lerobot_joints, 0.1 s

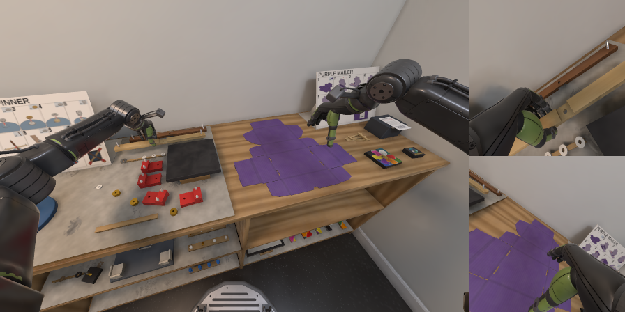R joints 99 61 -82 101 78 -73 32, 539 -287 208, 0 0 -100, 99 15 0, 96, tips 15 -12 123, 21 106 124, 4 106 125, -13 107 122, -28 104 102. L joints 82 44 -82 62 60 -61 42, 672 370 69, 0 0 -100, -95 -30 0, 25, tips 16 -25 125, 22 -64 126, 4 -65 125, -12 -64 122, -27 -60 109. Torso joints 379. Base. Head 0 44. Camera 106 0 512, 72 0 -69, 0 -100 0
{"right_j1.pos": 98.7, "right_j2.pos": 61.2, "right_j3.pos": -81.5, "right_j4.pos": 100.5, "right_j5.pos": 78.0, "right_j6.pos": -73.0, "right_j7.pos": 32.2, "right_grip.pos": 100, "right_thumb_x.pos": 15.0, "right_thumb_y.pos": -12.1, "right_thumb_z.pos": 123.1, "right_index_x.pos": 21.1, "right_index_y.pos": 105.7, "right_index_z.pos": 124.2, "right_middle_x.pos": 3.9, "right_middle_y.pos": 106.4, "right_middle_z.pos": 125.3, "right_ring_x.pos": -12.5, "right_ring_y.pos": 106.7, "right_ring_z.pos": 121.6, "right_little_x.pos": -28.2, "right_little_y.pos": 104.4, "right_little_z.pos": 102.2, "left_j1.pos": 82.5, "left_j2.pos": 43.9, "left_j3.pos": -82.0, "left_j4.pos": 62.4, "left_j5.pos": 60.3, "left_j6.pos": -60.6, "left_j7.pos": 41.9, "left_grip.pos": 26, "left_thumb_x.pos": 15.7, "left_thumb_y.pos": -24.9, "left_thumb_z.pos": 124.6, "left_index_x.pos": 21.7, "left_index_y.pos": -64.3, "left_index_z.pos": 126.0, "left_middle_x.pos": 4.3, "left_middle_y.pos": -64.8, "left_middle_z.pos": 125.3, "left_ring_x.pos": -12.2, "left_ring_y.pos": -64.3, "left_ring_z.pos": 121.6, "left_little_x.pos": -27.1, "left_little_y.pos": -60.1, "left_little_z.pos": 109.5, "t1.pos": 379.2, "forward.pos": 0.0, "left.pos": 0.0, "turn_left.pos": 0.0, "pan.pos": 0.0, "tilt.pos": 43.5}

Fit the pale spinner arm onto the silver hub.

{"right_j1.pos": 98.6, "right_j2.pos": 61.2, "right_j3.pos": -81.5, "right_j4.pos": 100.5, "right_j5.pos": 78.0, "right_j6.pos": -73.0, "right_j7.pos": 32.2, "right_grip.pos": 100, "right_thumb_x.pos": 14.9, "right_thumb_y.pos": -12.0, "right_thumb_z.pos": 123.1, "right_index_x.pos": 21.1, "right_index_y.pos": 105.6, "right_index_z.pos": 124.2, "right_middle_x.pos": 3.9, "right_middle_y.pos": 106.3, "right_middle_z.pos": 125.3, "right_ring_x.pos": -12.6, "right_ring_y.pos": 106.7, "right_ring_z.pos": 121.6, "right_little_x.pos": -28.2, "right_little_y.pos": 104.3, "right_little_z.pos": 102.2, "left_j1.pos": 82.5, "left_j2.pos": 44.0, "left_j3.pos": -82.0, "left_j4.pos": 62.5, "left_j5.pos": 60.3, "left_j6.pos": -60.6, "left_j7.pos": 41.9, "left_grip.pos": 10, "left_thumb_x.pos": 16.5, "left_thumb_y.pos": -49.2, "left_thumb_z.pos": 117.4, "left_index_x.pos": 20.0, "left_index_y.pos": -50.2, "left_index_z.pos": 121.7, "left_middle_x.pos": 4.5, "left_middle_y.pos": -59.1, "left_middle_z.pos": 123.4, "left_ring_x.pos": -12.0, "left_ring_y.pos": -61.4, "left_ring_z.pos": 120.5, "left_little_x.pos": -27.1, "left_little_y.pos": -60.1, "left_little_z.pos": 109.5, "t1.pos": 379.2, "forward.pos": 0.1, "left.pos": 0.0, "turn_left.pos": 0.0, "pan.pos": 0.0, "tilt.pos": 43.5}
